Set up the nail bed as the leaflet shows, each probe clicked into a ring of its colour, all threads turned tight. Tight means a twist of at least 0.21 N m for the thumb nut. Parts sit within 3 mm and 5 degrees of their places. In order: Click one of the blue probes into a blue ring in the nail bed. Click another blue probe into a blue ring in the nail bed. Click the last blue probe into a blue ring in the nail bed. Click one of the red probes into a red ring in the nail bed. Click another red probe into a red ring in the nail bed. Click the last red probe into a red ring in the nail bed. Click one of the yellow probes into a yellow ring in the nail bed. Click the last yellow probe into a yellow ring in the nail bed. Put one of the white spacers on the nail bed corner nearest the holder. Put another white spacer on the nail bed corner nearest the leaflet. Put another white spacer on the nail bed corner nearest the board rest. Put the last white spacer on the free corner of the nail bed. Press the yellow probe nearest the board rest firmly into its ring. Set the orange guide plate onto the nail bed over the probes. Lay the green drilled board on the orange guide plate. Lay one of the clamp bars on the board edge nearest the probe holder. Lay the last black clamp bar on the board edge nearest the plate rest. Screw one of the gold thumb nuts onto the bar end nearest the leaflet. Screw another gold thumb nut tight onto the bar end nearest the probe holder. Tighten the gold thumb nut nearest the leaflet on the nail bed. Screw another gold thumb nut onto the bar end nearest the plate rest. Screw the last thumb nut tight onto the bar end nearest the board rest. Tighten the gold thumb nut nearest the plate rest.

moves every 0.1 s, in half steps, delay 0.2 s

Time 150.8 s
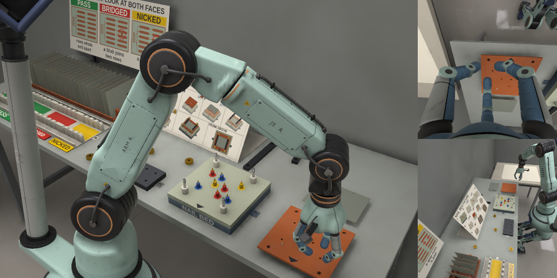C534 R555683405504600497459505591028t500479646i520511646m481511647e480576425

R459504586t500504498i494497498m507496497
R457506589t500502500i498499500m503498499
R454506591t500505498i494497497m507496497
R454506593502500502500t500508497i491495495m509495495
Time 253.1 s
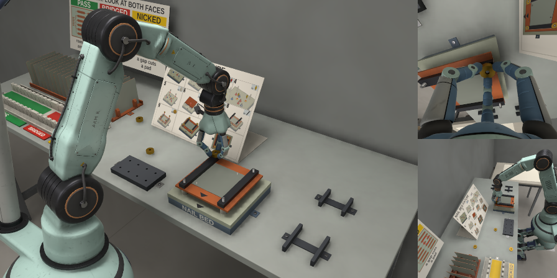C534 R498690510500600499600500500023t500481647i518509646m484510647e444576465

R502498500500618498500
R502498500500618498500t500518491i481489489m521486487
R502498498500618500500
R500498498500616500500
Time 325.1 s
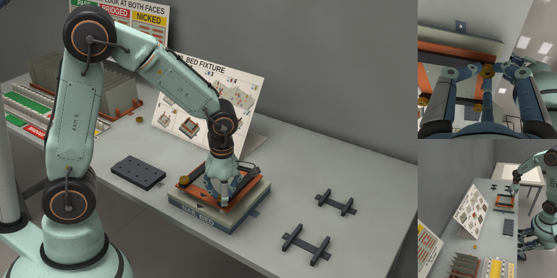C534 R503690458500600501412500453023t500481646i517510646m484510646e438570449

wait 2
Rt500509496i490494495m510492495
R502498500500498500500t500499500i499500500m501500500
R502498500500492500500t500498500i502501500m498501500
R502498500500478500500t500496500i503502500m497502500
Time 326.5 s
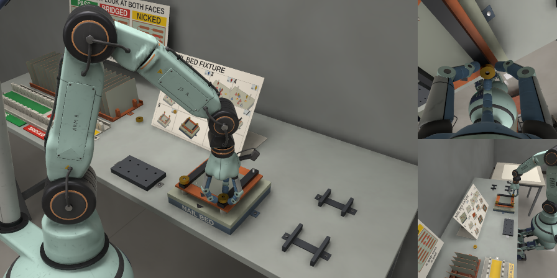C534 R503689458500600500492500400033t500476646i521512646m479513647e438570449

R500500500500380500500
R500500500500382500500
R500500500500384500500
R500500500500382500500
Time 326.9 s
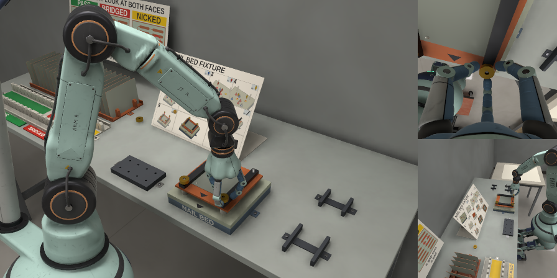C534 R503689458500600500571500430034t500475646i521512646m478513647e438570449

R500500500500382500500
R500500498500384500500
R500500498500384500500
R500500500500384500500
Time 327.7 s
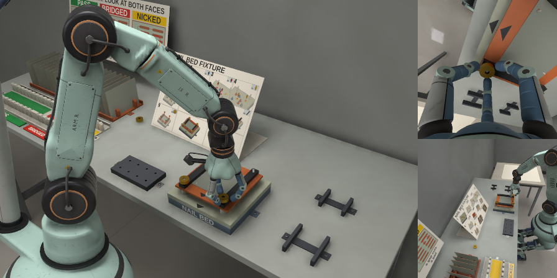C534 R503689458500600501555499583034t500475646i521512646m478513647e438570449

R500500500498382500500
R500500500500384500500
R500500500500382500500
R500500500500390500500
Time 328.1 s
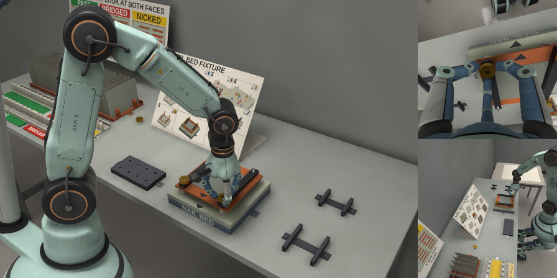C534 R503689458500600500472500596034t500475646i521512646m478513647e438570449

R500500500500432500500
R500500500500476500500
hold
hold
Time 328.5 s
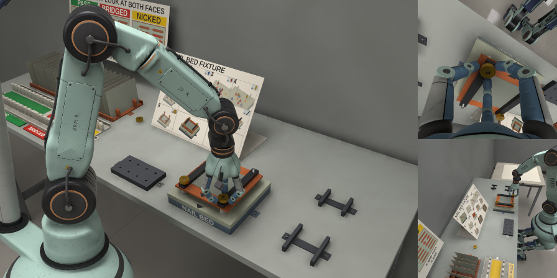C534 R503689458500600500420500560034t500475646i521512646m478513647e438570449

Rt500504500i496498500m504497500
hold
R500500500500502500500i496498500m504497500
R500500500500504500500t500504500i499499500m505498500
R500500500500508500500t500504501i501500500m501500500
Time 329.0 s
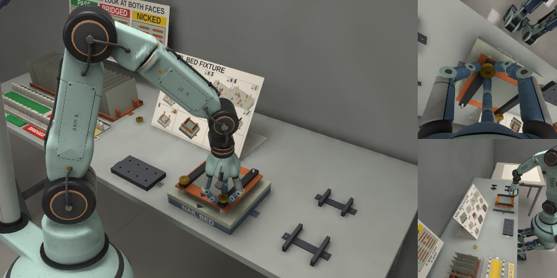C534 R503689458500600500420500560028t500478646i519511647m481511647e438570449

R500500500500520500500
R500502500500558500500t500504498i491495497m509495496
R498502500500596500500t500510494i483491492m517490491
R498500500500614500500t500516491i476487487m522487487
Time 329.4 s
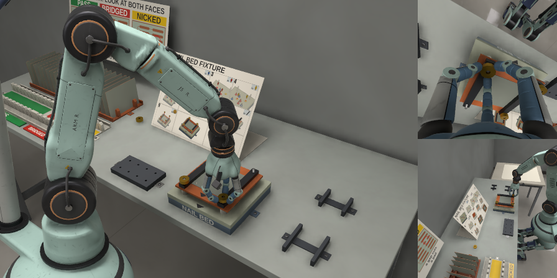C534 R503689458500600500429500570027t500480647i520511647m482511647e438570449

R498500500500618500500t500516491i478488487
R498500500500616500500m521490488
R500500500500616500500i479489488
R500498500500618500500i480488488
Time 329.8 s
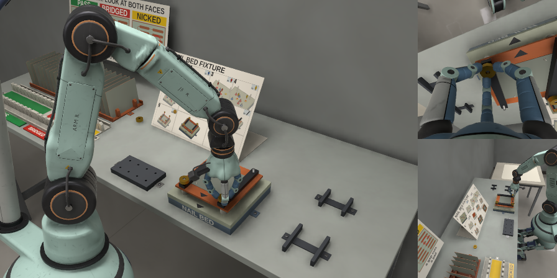C534 R503690458500600500505500600022t500481646i518510646m484508646e438570449

R500498502500616500500
R500500502500616500500
R500498502500616500500
R500498502500618500500
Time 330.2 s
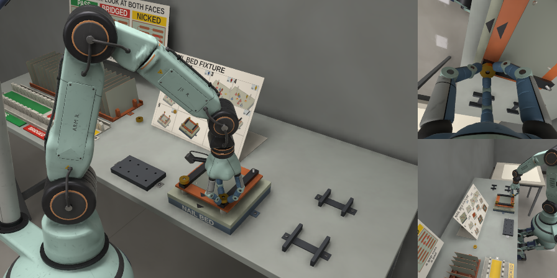C534 R503690458500600500580500560022t500481646i518509646m484508646e438570449

R500498502500618498500
R502498502500616498500
R502498502502616500500
R502498502502618500500
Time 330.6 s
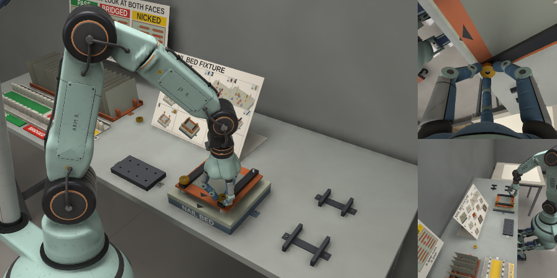C534 R503690458500600500597500477022t500481646i518509646m484508646e438570449

R504498502500616500500
R504498502500618500500
R504498502500618498500
R504498500500618498500
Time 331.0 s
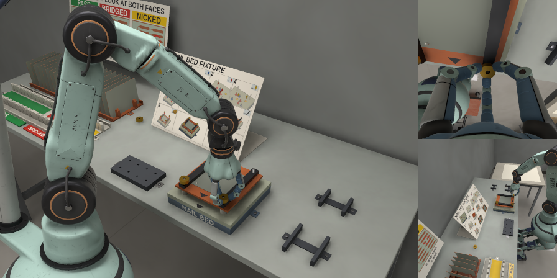C534 R502690458499600500545501411022t500481646i518509646m484508646e438570449

R504498500500618500500
R504498500500618500500
R504498499500618500500
R504498499500618498500
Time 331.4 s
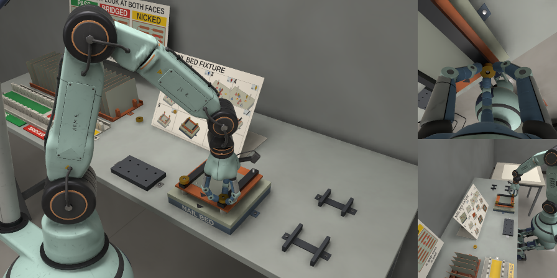C534 R502690458499600500460500408022t500481646i518509646m484508646e438570449

R502498498500610498500i481487488m521492488
R502498498500570500500
R502498498500526500500
hold
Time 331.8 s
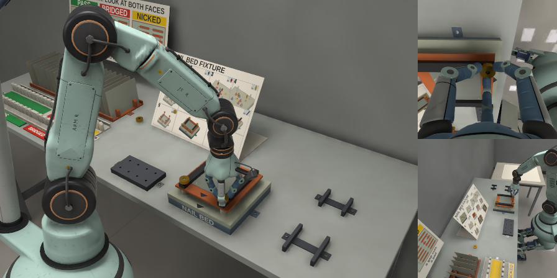C534 R503690458500600501406500466022t500481646i518509646m484508646e438570449

hold
Rt500512495i484490492m515493492
R502498496500496500500t500504499i494497498m505497498
R502498498500490500500t500499500i501501500m499501500
R502498498500478500500t500497500i503501500m498502500
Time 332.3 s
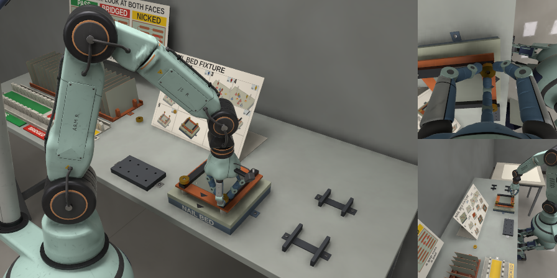C534 R503690458500600501404500471023t500481646i518509646m484509646e438570449

R500498498500440500500i503501500m498502500
R500498498500402500500t500498500
R500500500500384498500
R500500500500382498500
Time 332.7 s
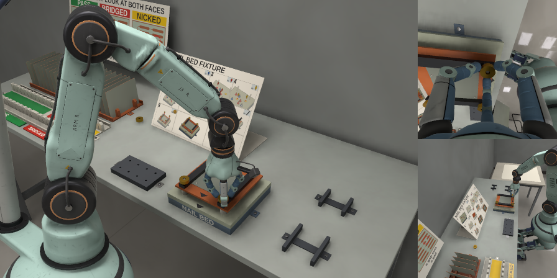C534 R503689458499600501418500442029t500478646i521510647m480510647e438570449

R500500500500382500500
R500500500500382500500
R502500500500382500500m501500499
R500500500500382500500m499501500
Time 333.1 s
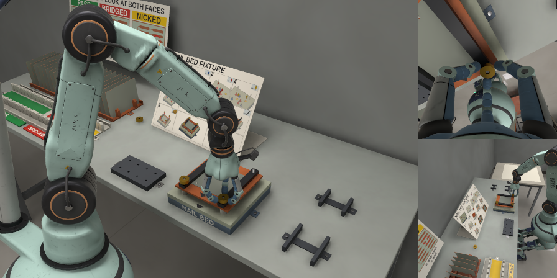C534 R503689458500600500493500400030t500477646i522511647m480511647e438569449

R500500500500382500500t500499500i500501500m498501500
R500500500500382500500
R500500500500382500500t500499500m499501500
R500500500500384500500t500499500
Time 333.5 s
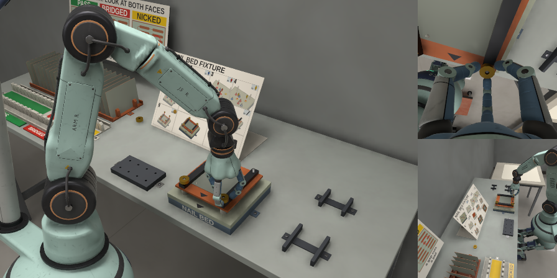C534 R503689458500600501573500432032t500477646i522511647m479512647e438570449

R500500500500382500500i500501500
R500500500500382500500
R500500500500384500500t500499501
R500500500500382500500
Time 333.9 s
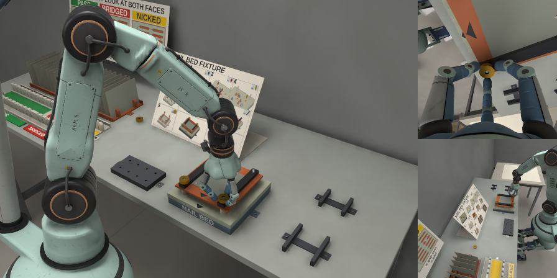C534 R503689458500600501599500513033t500476646i521512647m479512647e438569449

R500500500500382500500
R500500500500380500500
R500500500498380500500
R500500500498382500500
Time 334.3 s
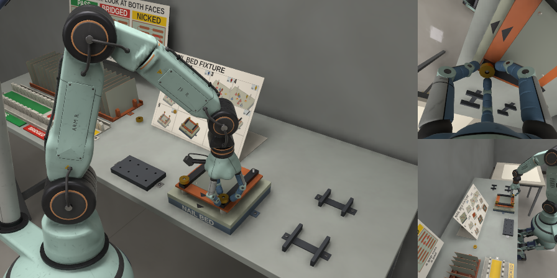C534 R503689458500600501553499585034t500475647i521512647m479512647e438570449

R500500500500380500500
R500500500500382500500
R500500500500380500500
R500500500500390500500
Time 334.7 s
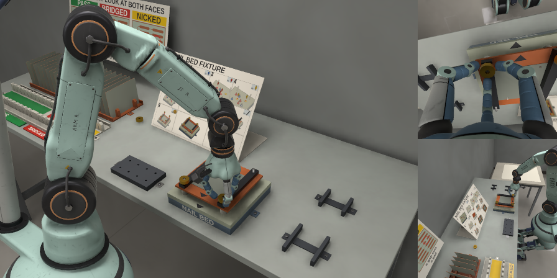C534 R503689458500600501467499594034t500475647i521512647m479512647e438570449

R500500500500432500500
R500500500500474500500
hold
hold
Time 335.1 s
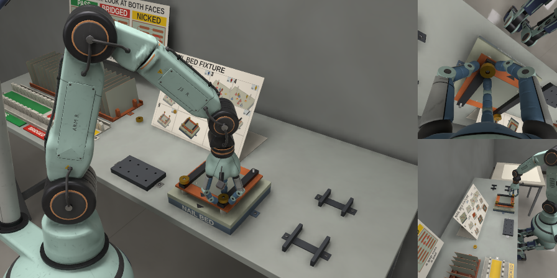C534 R503689458500600500417500556034t500475647i521512647m479512647e438570449

R500500500500502500500t500506500i495497500m504497500
hold
R500500500500502500500t500506500m504497500
R500500500500504500500t500501500i499499500m505498500
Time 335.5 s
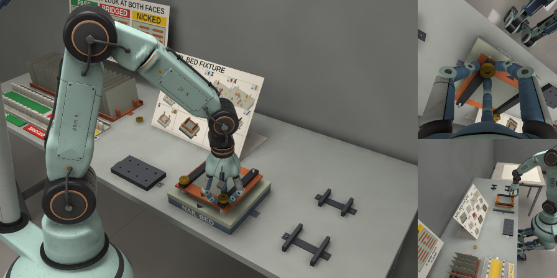C534 R503689458500600500417499556030t500477647i520511647m480511647e438570449

R500500500500508500500t500503499i498499499m501500500
R500500500500520500500t500509496i489494495m509495496
R500500500500558500500t500515493i482490490m516491491
R500500500500598500500
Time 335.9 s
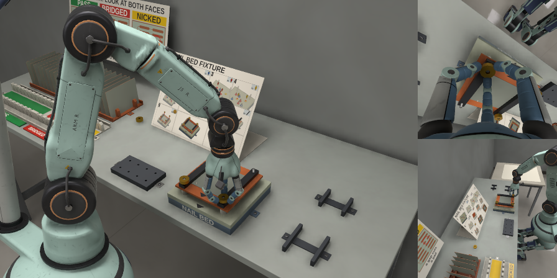C534 R503689458500600500420500560026t500479648i519511647m482510647e438570449

R500500500500616500500t500515493i482490490m516490491
R500500500500618500500t500516492i479490489m517488489
R500500502500618500500t500517492i477490488m519487488
R500498502500618500500t500518491i476490487m520486487
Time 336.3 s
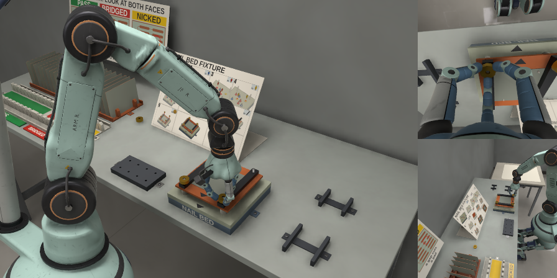C534 R503690458500600500479499598023t500481647i518509646m484510646e438570449

R502498500500618500500i477490487
R502500500500618500500
R502498502500620498500
R502498500500618498500
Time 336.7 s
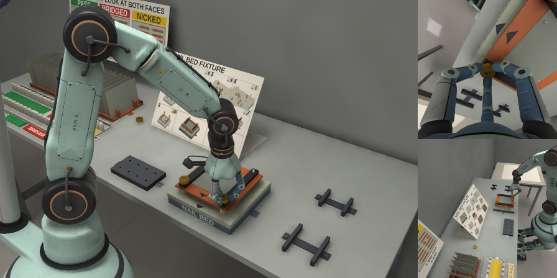C534 R503690458500600500562500578023t500481647i518509646m484510646e438570449

R502498500500620500500
R502498500500618500500
R502498500500618500500
R502498500500620498500
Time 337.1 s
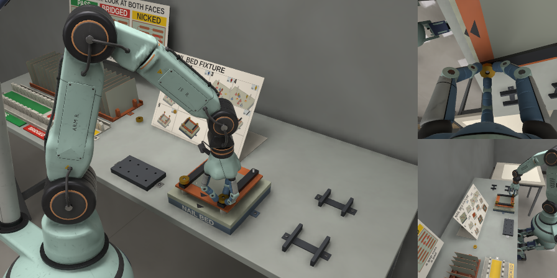C534 R503690458500600500600500501022t500481647i517509646m484509646e438570449

R502498500500618498500i477491487m520486487
R502498500500618500500
R502498500500620500500
R502498500500618500500
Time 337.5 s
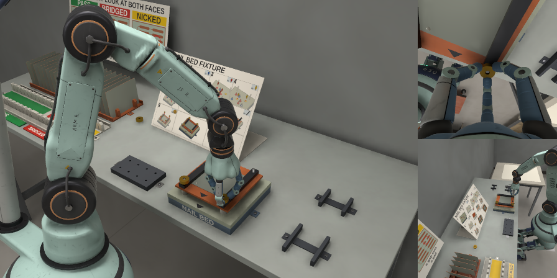C534 R503690458500600500564500423023t500481647i517509646m483509646e438570449

R500498500500618498500
R500498498500618498500
R500498500500618500500
R500498500500620500500
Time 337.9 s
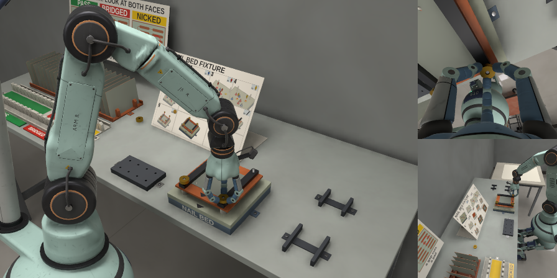C534 R503690458500600500481500402023t500481646i516510646m483509646e438570449

R500498500500616500500
R500498500500608500500
R500498500500570500500
R500498500500526500500
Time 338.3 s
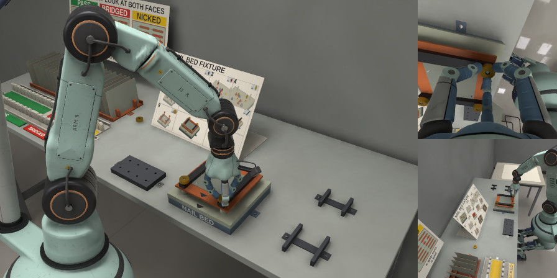C534 R503690458500600501412500452023t500481646i516510646m483509646e438570449

hold
hold
hold
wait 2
R500496502
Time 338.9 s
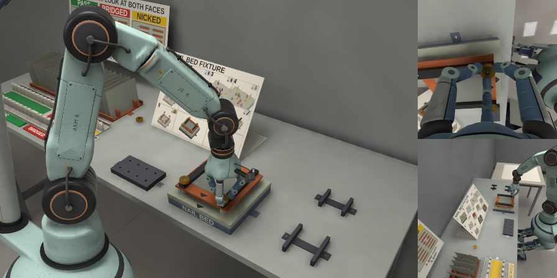C534 R503690458500600501404500471023t500481646i517510646m483509646e438570449

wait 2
Rt500509496i488495495m511493494
Rt500499500i499500500m501500500
Rt500498500i502501500m498501500
R500496500t500496500i503502500m496502500
Rt500492499i507504499m493504499
Rt500492500i507504499m493504500
Rt500495500i505503500m496503500
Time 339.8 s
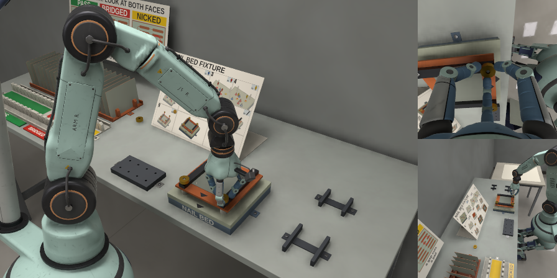C534 R503689458500600501404500471029t500478647i520512647m480511647e438570449

Ri502501500
R500498500
R500490500
R495478507500492500500
